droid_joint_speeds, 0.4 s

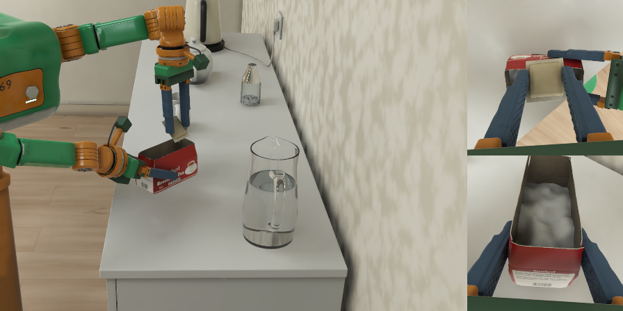R joints 74 5 -103 75 -47 18 -60, 357 205 98, 0 89 -45, 100 0 -1, 65. L joints 108 51 -87 93 99 -103 -133, 393 223 215, 9 0 -100, 7 -100 0, 39. Torso joints 832. Camera 1327 -704 797, -57 69 -44, 75 66 4

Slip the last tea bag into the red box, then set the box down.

[0.00, 0.00, 0.00, 0.00, 0.00, 0.00, 0.00, 0.21, -0.05, 0.15, 0.03, 0.24, 0.13, -0.08, 0.01, 0.56, 0.000]
